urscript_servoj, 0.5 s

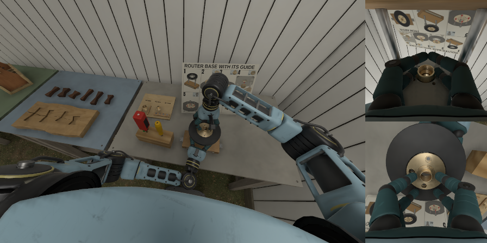R joints 60 21 -68 100 -116 104 149, 430 -37 169, 0 0 -100, -21 98 0, 31, tips 18 -23 131, 19 24 131, -19 22 131, -19 -23 131. L joints 23 17 -96 90 -77 -79 19, 408 -40 111, 97 -21 11, 21 98 0, 0, tips 18 10 127, 19 -4 125, -19 -24 131, -19 23 131. Torso joints 815. Base. Head 10 57. Camera 122 12 652, 53 10 -84, 17 -98 0
servoj([1.0548, 0.3668, -1.1942, 1.7499, -2.0228, 1.8105, 2.5935]) # right
rq_move(184) # right
set_thumb([0.018, -0.023, 0.131]) # right
set_index([0.019, 0.024, 0.131]) # right
set_middle([-0.019, 0.022, 0.131]) # right
set_ring([-0.019, -0.023, 0.131]) # right
servoj([0.4062, 0.2927, -1.6679, 1.5745, -1.3515, -1.3796, 0.3321]) # left
rq_move(255) # left
set_thumb([0.018, 0.010, 0.127]) # left
set_index([0.019, -0.004, 0.125]) # left
set_middle([-0.019, -0.024, 0.131]) # left
set_ring([-0.019, 0.023, 0.131]) # left
set_torso([0.815])
set_base([0.000, 0.000, 0.0000])
set_head([0.1759, 0.9963])

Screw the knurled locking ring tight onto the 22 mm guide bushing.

servoj([1.1629, 0.3710, -1.3322, 1.7823, -1.9332, 1.7228, 1.5086]) # right
rq_move(185) # right
set_index([0.019, 0.023, 0.131]) # right
set_ring([-0.019, -0.022, 0.131]) # right
servoj([0.4061, 0.2926, -1.6679, 1.5755, -1.3515, -1.3794, 0.3306]) # left
set_thumb([0.018, 0.009, 0.126]) # left
set_index([0.019, -0.003, 0.124]) # left
set_middle([-0.019, -0.002, 0.123]) # left
set_ring([-0.019, 0.001, 0.123]) # left
set_head([0.1739, 0.9954])
